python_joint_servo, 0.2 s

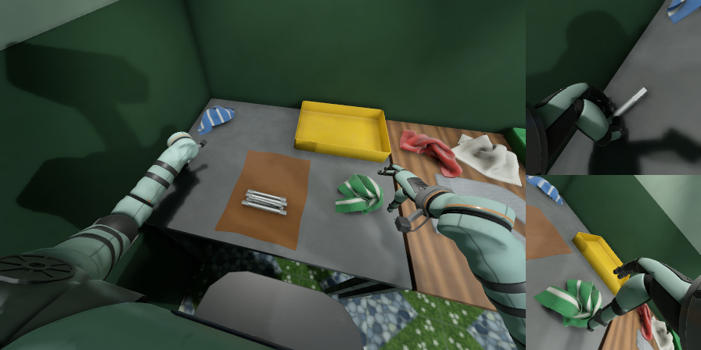R joints 13 44 -13 134 49 -84 54, 449 -220 942, 29 7 -96, 93 23 29, 81, tips 13 -10 103, 18 89 104, 3 90 105. L joints 24 35 -8 81 36 -111 119, 496 463 780, 0 0 -100, -24 -97 0, 3, tips 14 -27 90, 16 -48 91, 5 -37 54. Torso joints 264. Base. Head 14 49. Camera 121 20 1381, 56 16 -81, 25 -97 -3
right.servo_j([0.234, 0.771, -0.220, 2.336, 0.863, -1.461, 0.944])
right.gripper.move(0.081)
right.move_thumb(0.013, -0.010, 0.103)
right.move_index(0.018, 0.089, 0.104)
right.move_middle(0.003, 0.090, 0.105)
left.servo_j([0.426, 0.608, -0.139, 1.415, 0.623, -1.937, 2.069])
left.gripper.move(0.003)
left.move_thumb(0.014, -0.027, 0.090)
left.move_index(0.016, -0.048, 0.091)
left.move_middle(0.005, -0.037, 0.054)
torso.move(0.264)
base.move(0.000, 0.000, 0.000)
head.move(0.250, 0.848)

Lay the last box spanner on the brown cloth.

left.servo_j([0.426, 0.606, -0.123, 1.435, 0.633, -1.967, 2.069])
left.gripper.move(0.000)
left.move_thumb(0.015, -0.031, 0.089)
left.move_index(0.016, -0.045, 0.090)
left.move_middle(0.005, -0.038, 0.054)
head.move(0.248, 0.848)
